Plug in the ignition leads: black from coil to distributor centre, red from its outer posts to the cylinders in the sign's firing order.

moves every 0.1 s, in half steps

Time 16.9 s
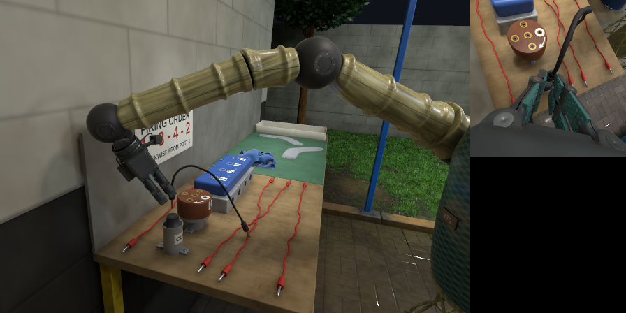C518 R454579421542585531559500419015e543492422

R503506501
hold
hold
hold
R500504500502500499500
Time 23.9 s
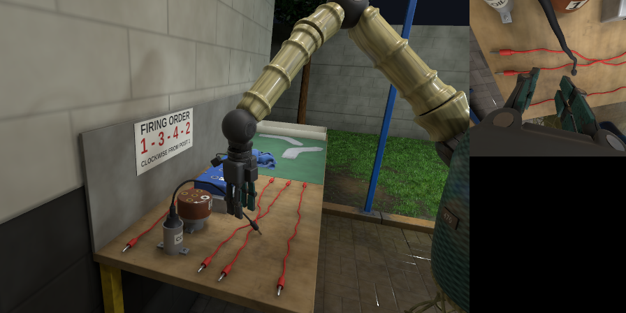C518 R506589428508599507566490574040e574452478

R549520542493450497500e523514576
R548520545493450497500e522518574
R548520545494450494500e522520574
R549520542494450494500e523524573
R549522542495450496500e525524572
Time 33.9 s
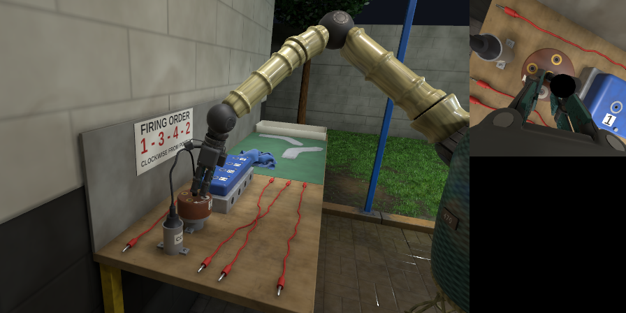C518 R474588457474597504515500599022e576465503

R512482497
R526464495e524478508
R534450494e536470512
R538444497500502500500e543468515
R539448501498504497504
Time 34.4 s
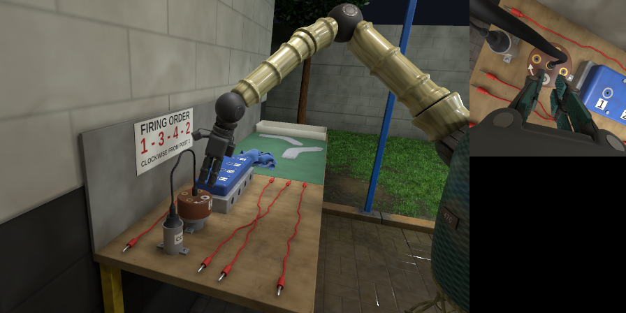C518 R481578456474596504516500599022e584458505

R540462515491510494500
R544478531485518491509
R550492549479526490500e553518571
R554498558474530486505e559530584
R557500566470534483500e563538590
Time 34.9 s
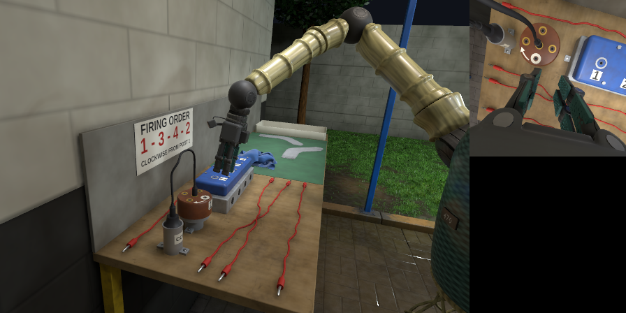C518 R493573466482598493534513593037e598459520

R559500562470536483500e568540587
R554500536470536483503e558538572
R550500504469536482500e544532553
R539498461469538482500e523520528
R532500425469538482500e505512511
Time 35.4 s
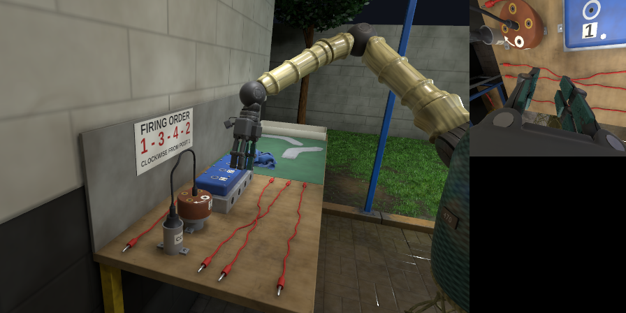C518 R506573473490596472562528573040e611468536

R526504407469538482500e492510503
R520508406468538483500e485514503
R508522409468536483500e472522501
R495534411468536483500e460532500
R484544413469538485500e451542501
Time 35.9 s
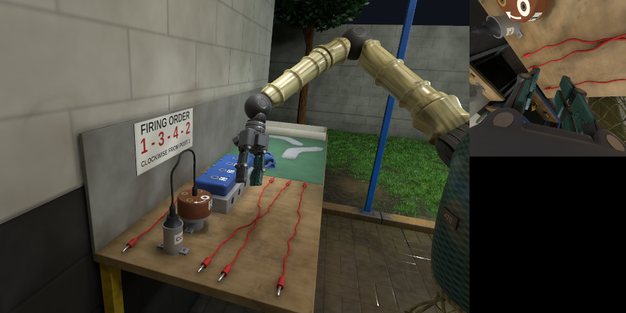C518 R511576450491586449587532538040e605472536

R479548416469538485500
R479550416467538486500
R478552414466538484500
R478550417468538483500
R476550415469540485500
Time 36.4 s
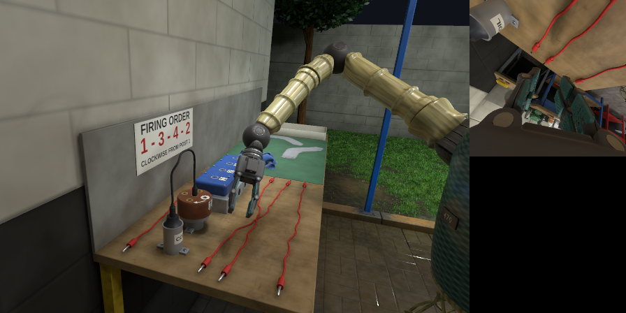C518 R505590425481568430598520493040e590486535

R478550414467540486500
R480550418468538487500
R483550433474530488500
R486548449480524491500
R492540469488514496500
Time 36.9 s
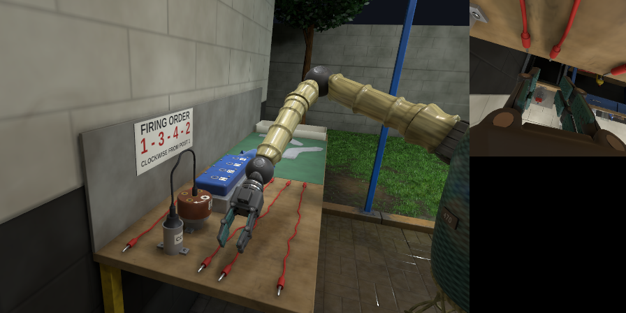C518 R500603407466554423592502461040e578509536

R499528487494506499500
R500516496
hold
hold
R502500499
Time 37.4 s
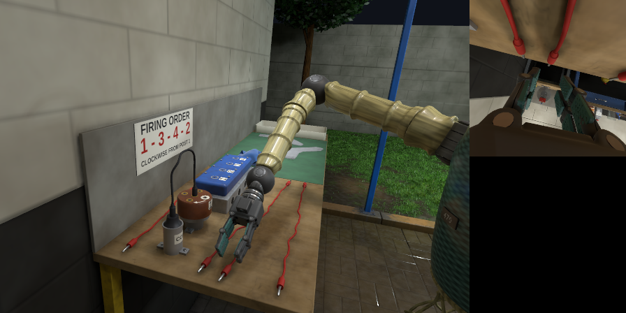C518 R500607405464552422591500458040e576515536

hold
hold
R497510499500500500493
R496520500498500501488
R496530500
R495534503
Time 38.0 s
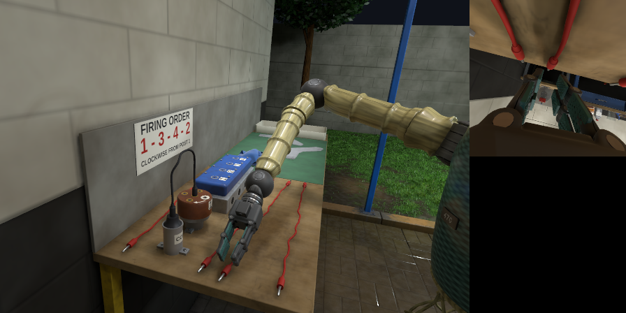C518 R499610405464551422591500459028e576520537

R497530502
R500522500
R502512499
R502508499
hold
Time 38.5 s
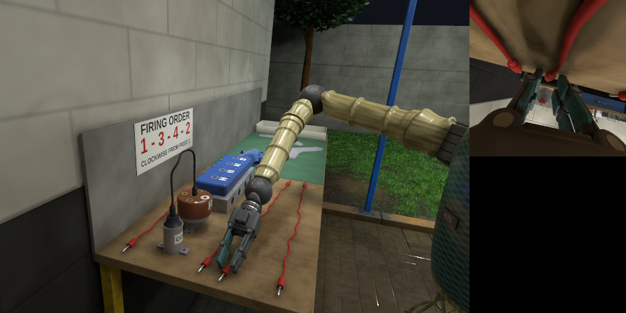C518 R499616406464551422591500458028e575525537

R500502500
R500500500500500500472
hold
hold
hold
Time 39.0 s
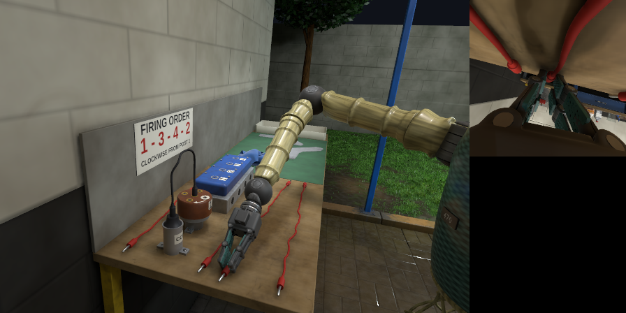C518 R499616406464551422591500458015e575525537

hold
hold
R499492498
R500480500501498502500
R504460507505494504500
R507442515510488508500
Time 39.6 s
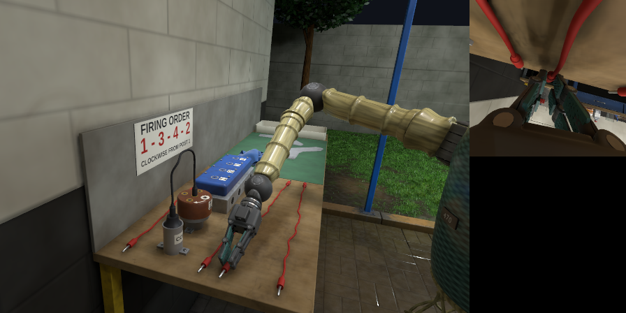C518 R499614406465551422591501459015e576521537

R510428527517478515500e525404494
R512422537524470523500e533394493
R514418543528466525500e542388492
R516416544531464525500e546394490
R516416544531464525500e551402491
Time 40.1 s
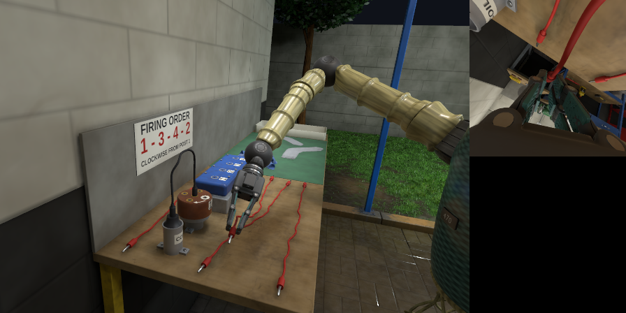C518 R502592416474561426596526488015e586494536

R515418545529464527500e552412493
R515418545529464527500e555420493
R513418546529464527500e556434498
R512428552531464525500e553448501
R505438559531464525500
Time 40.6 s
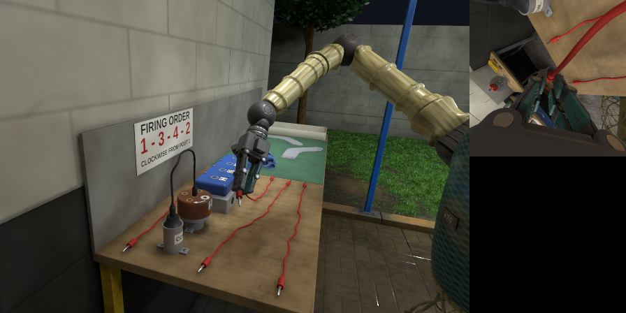C518 R506570429479574436584547528015e601476536

R491458570529462527500
R481480581529462527500
R474494588529464527500
R471498592529464527500e522512519
R471500592530464528500e520516520
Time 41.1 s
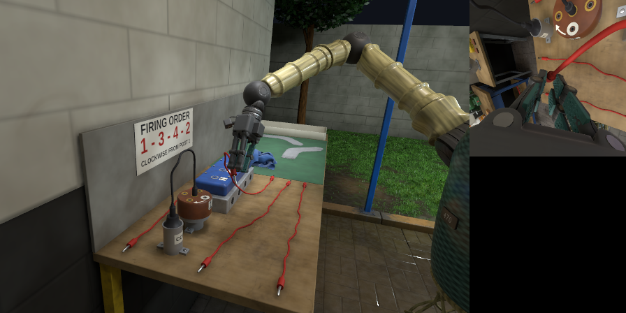C518 R503564448479583448558553561015e609475541

R471502595530464528500e520516520
R471502595532464527500e519516519
R470502593531466525500
R470500590529466527500
R471500588530464528500
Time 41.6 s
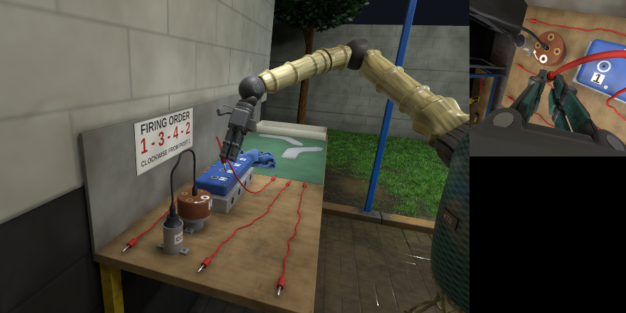C518 R494565475471589465517541590015e615480547

R470506564529464527500
R468512535528466525500e496510505
R465520494525470524500e477502491
R465528461525472524500e462488477
R466530443524472523500e451480465
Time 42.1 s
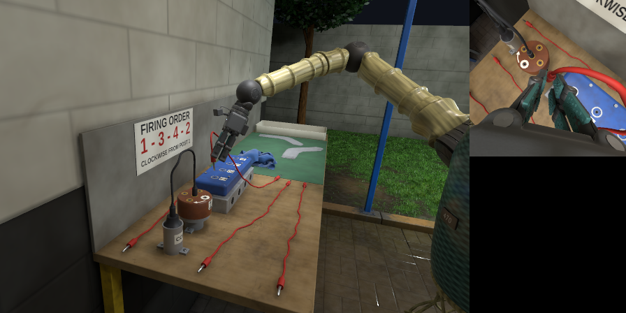C518 R486569481460588476482518597015e612482546

R466530439521472522500
R469534448516478518500
R474534460511484514500
R479530475507490507500
R487522487
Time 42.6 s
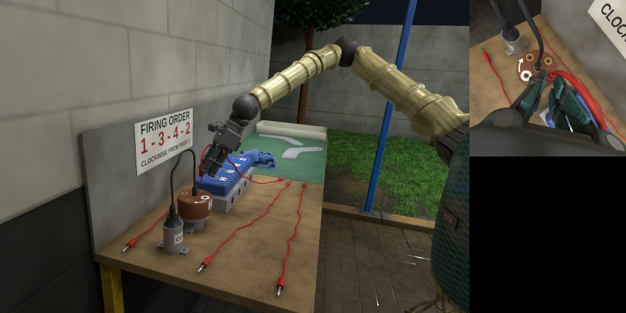C518 R478577470451585481463500593015e600478537

R494510494
R498504497
hold
hold
hold
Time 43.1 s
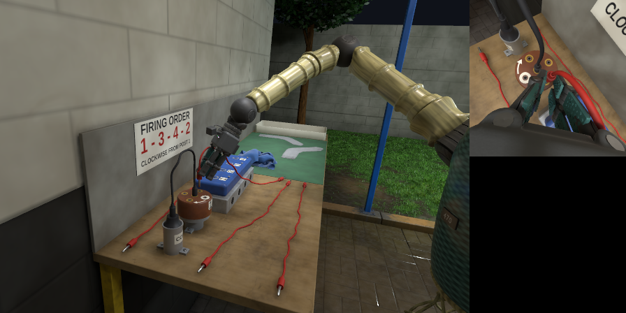C518 R477579469451585480463500593015e598478536

hold
R502502499
R502506499
R501512497501500502500
R501514497
R502514499
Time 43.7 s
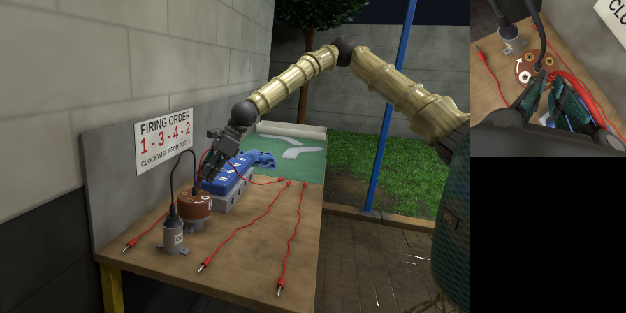C518 R477582469451585481463500593015e598478535

R500512500
R500512500e495508503
R500510500
R500508500
R501504497
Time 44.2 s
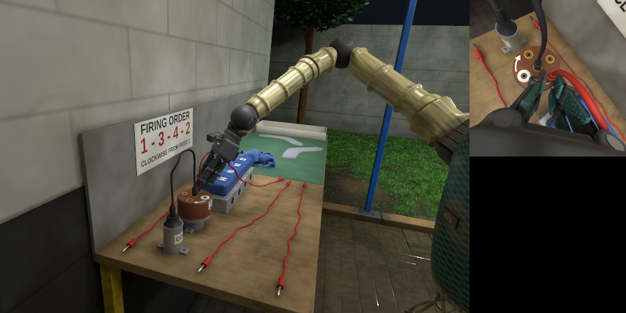C518 R477585469451585481463500593015e596479536

hold
hold
R500500500503500493500
R499502498506500487500
R499504498510500475500
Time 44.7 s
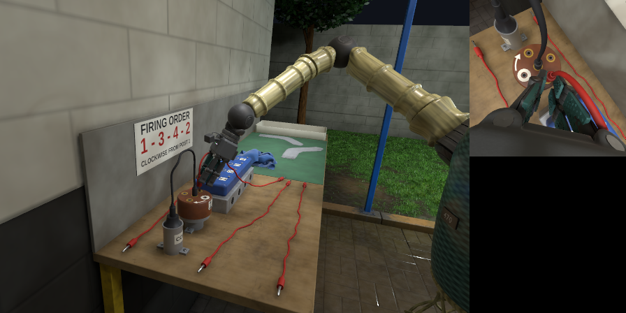C518 R477585469456588483463499593015e595479534

R499504498513500468500
R500508500513500465500
R500514500513500468500
R500524500509500477500e463512476
R503530501
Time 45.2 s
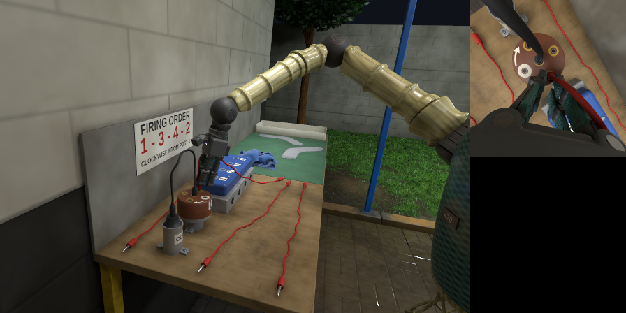C518 R476586469477597491463500593015e585479526

R503540501503500493500
R503550501
R500546500
R501542502
R501542502
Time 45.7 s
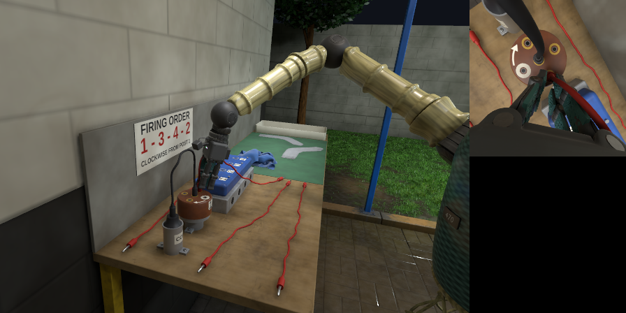C518 R477589469477597491463499593015e584480526

R500542500
R500534500
R500524500
R500516500
R500508500
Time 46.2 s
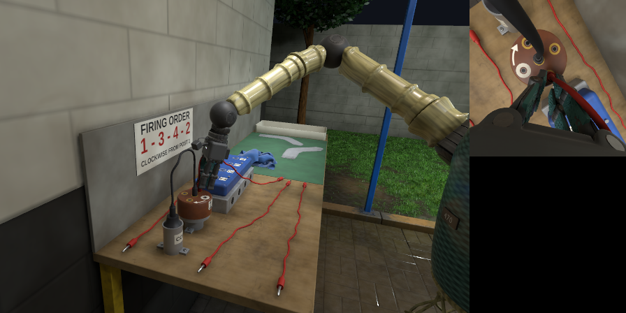C518 R477589469478597492463500593015e584480526

R500502500
R500496500501500497510
R500496500500500500507
hold
hold
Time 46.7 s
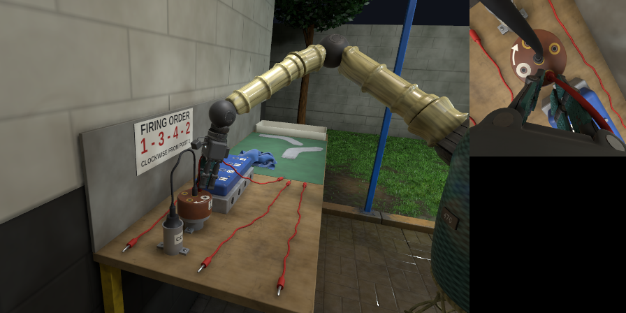C518 R477588469479598492463500593022e584479525

R502498499
R507490500e507502507
R515478505
R525460510
R534446512
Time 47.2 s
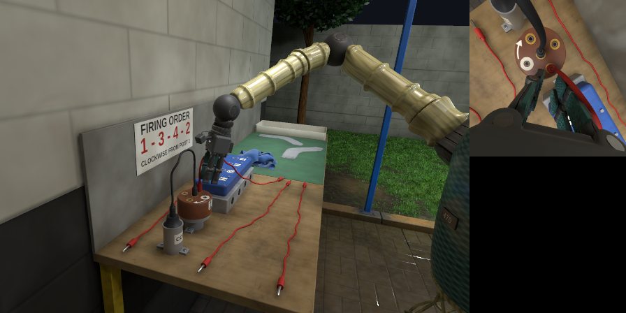C518 R481582470479597492463500593022e588477527

R543446508498504497500
R550454501496510493506e545484521
R556472488490520488500
R563488476485528484510
R565498465481534481500
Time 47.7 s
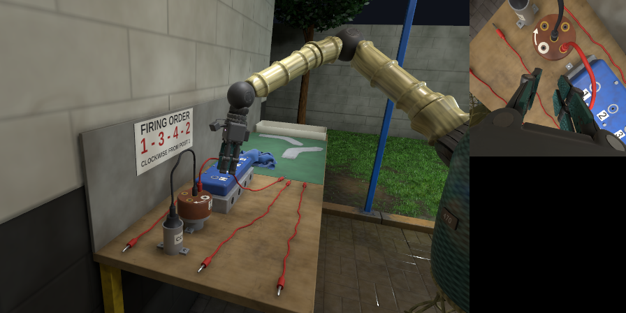C518 R495574468486598486479511597032e599473532

R568502461480536480504e524500518
R568504461480536480500e523506521
R565506461479536478503
R557510456477536479500
R546514449478536481500
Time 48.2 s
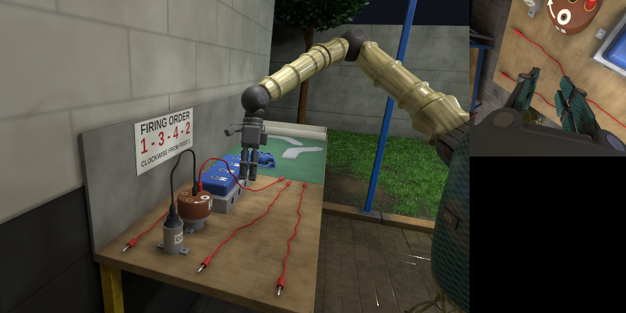C518 R511575458496596472512528595040e605473537

R527522442480536480500
R511528436480536480500e470516493
R502532432480536480500e464522492
R501534431478536481500
R501532431478536481500
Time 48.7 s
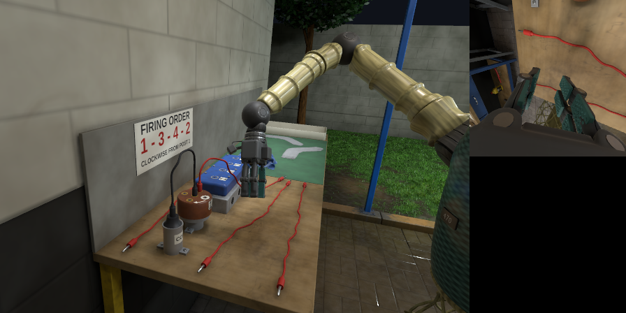C518 R514582442500589455548539579040e598476534

R500534429478536481500
R498534430478538481500
R499534432478538481500e464530492
R501534431478536481500e462534493
R499534432479536482500e464532492
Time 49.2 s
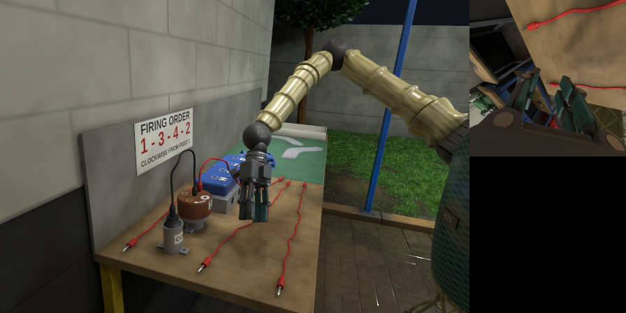C518 R514592422497578438579540546040e588482531

R498534430479538482500e463536491
R498532430478538481500
R493530438478536481500
R485528448478536481500
R466522469479538482500
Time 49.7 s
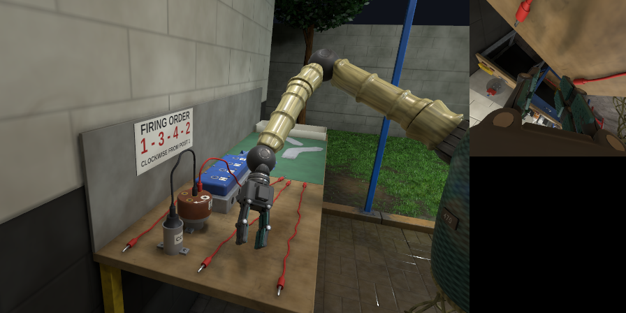C518 R512600406488567426595529510040e578492528

R450514492479538482500
R435506511478538481500
R429504519478538481500
R427504523479536482500
R429506522479536482500
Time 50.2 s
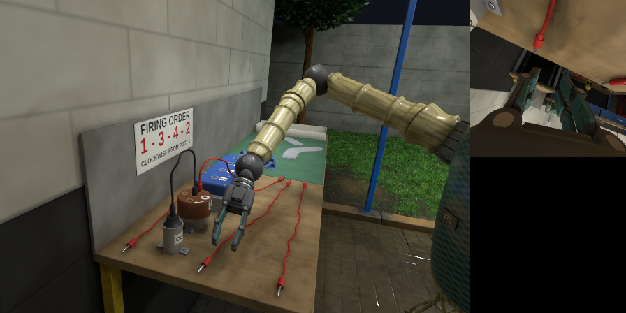C518 R494602410472556422596510473040e576506533

R439512520483530485500
R453520516488524489500
R472522508492514495500
R491520501496506498500
R497512499
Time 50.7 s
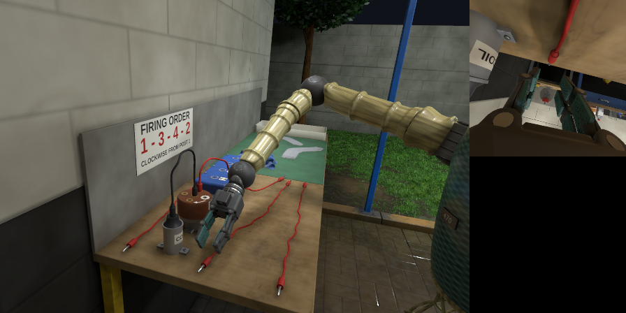C518 R486606413465552422591500459040e575516535

R500506500
hold
hold
hold
R497510499500500500493
R496520498500500500488
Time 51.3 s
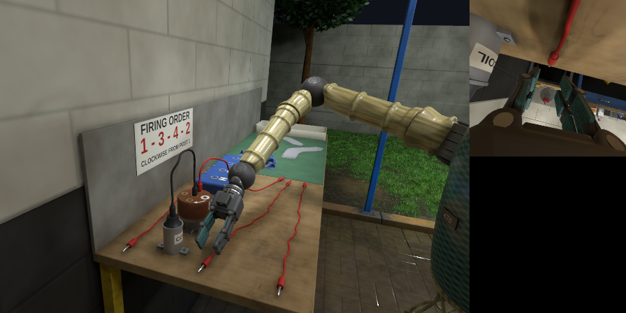C518 R486607413465551422591500459040e575517535

R497530499
R497534499
R498528501
R500520500
R500514500
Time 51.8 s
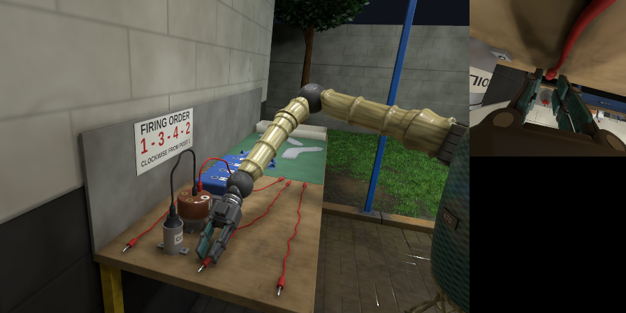C518 R485615413465551422591500459028e573524535

R499508498
R500504500
R502502499
R502502499500500500472
hold
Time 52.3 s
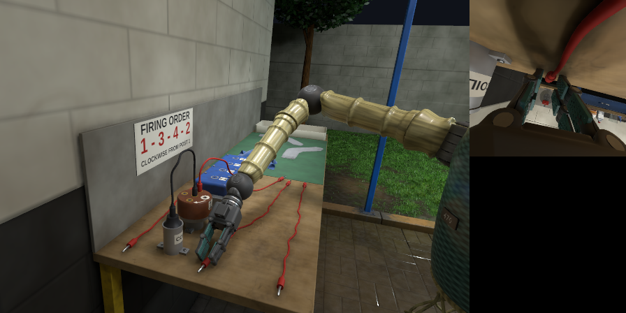C518 R485616413465551422591500459025e573525535

hold
hold
hold
hold
R502492499
R502480499
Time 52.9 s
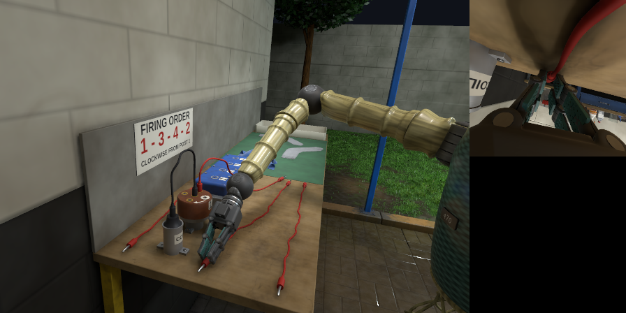C518 R485615413465551422591500459015e573524536

R508460497507496503500e502452492
R516442492513490506500e501414480
R529430486523482509500e502382466
R540426484531478511500e507362452
R547422484536474512500e513352442
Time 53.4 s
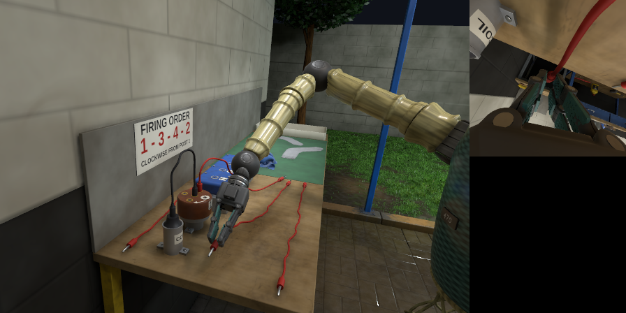C518 R492599410470562427595514473015e575502530

R550418485539472513500e522348434
R547418484539472513500e527350423
R547422484539472513500e536354415
R549420483539472513500e545358407
R550418482539472513500e554366406
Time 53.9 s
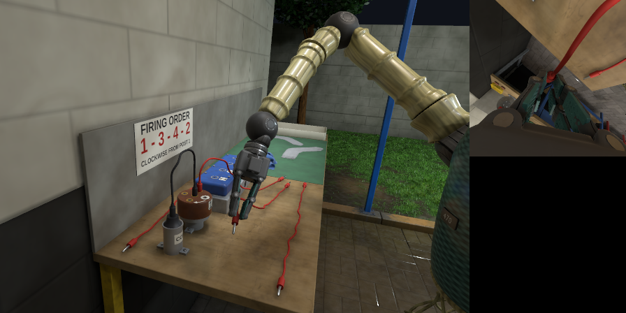C518 R505578406477581446595530505015e583464511

R548422493540470515500
R541432509540470515500
R527454538539470513500
R513476568539470513500e550450468
R505492589539470513500e545462481
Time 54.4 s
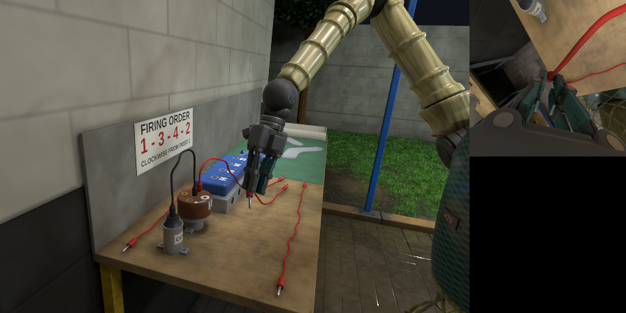C518 R513565415477593471584534541015e599440495

R503498598540472515500e542466480
R496500598541472516500e535466473
R488504593540472515500
R468510583540470515500
R447520565540472515500
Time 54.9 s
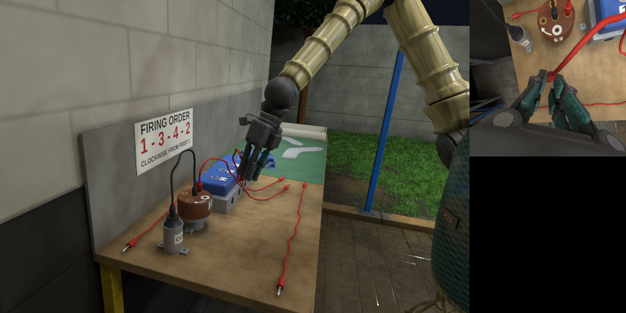C518 R508567439468595496565525572015e606433488

R429524553540472515500e458488406
R421526544540472515500e448496398
R425526539536474515500e446500394
R433522536532478513500
R443522530525482510500
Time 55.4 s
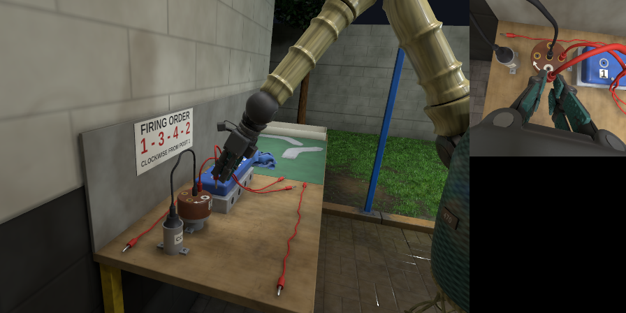C518 R489573451456588517545505589015e594433465

R452528521520486509500e458512398
R466526514512492507500e467512412
R481522507e475512442
R491514504e484508472
Re491506487
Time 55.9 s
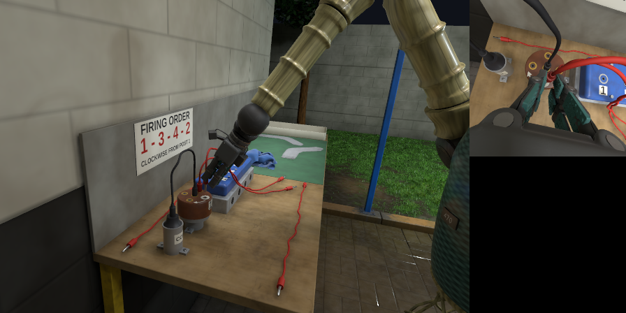C518 R483579454452585521540501592015e586436449

R498502501
hold
hold
hold
R501504497502500499500
R501508494
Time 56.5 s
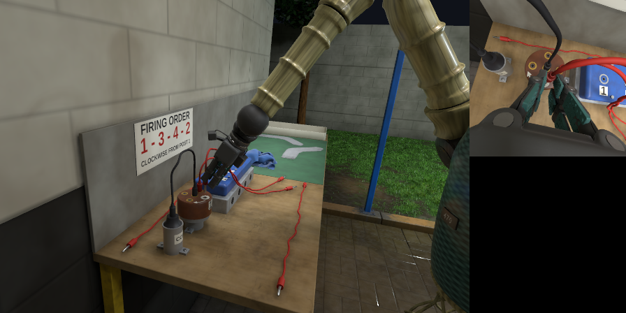C518 R483579454452585521540500592015e585436448

R501512494
R501516494503500501500
R501516497
R501512497
R502510499
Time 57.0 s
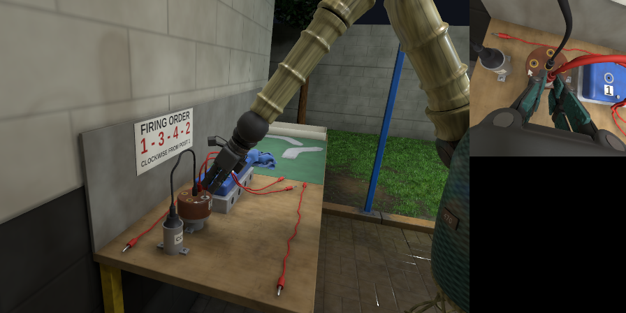C518 R483583452452585522540499592015e583438440

R500510500
R500508500
R500506500
hold
hold
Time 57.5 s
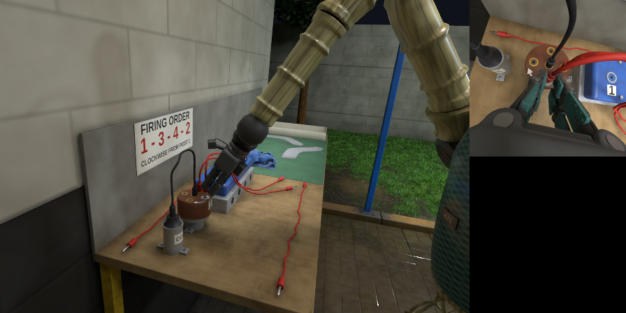C518 R483585452452585522540499592015e582439436

hold
R499502498498500494500
R499502498494500487500
R498506501490500480500
R499506503485500474500e492538669
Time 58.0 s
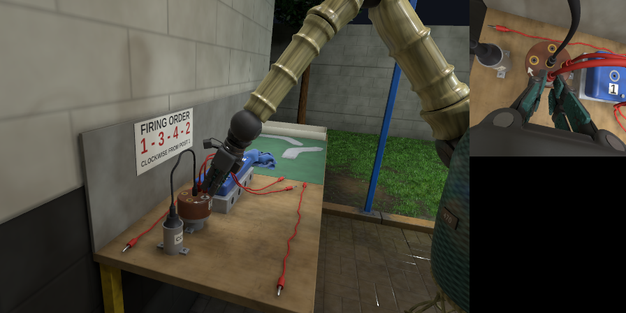C518 R483586452459589520540499591015e581441458

R500506500483500470500e489546642
R502512499483498470500
R503520498485498474500
R501528497491500482500
R502534496495500492500
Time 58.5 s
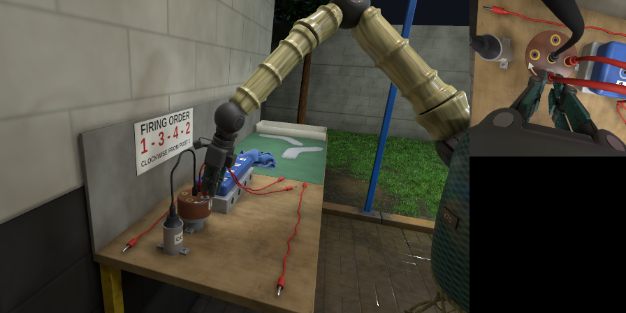C518 R482586453478597510540500591015e578451483

R502546496
R502552499
R502546499
R501542497
hold
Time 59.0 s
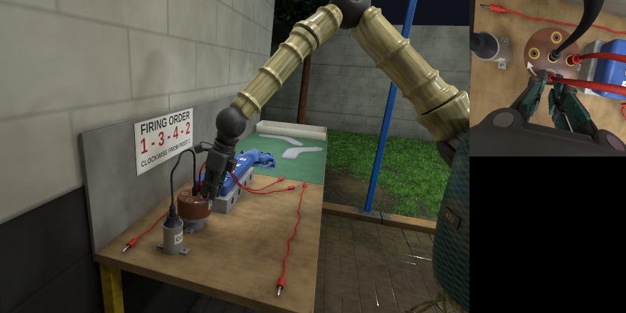C518 R482590453477597510541500591015e576452481

R501536497
R501526497496498491500
R501518497
R500510496
R501502497
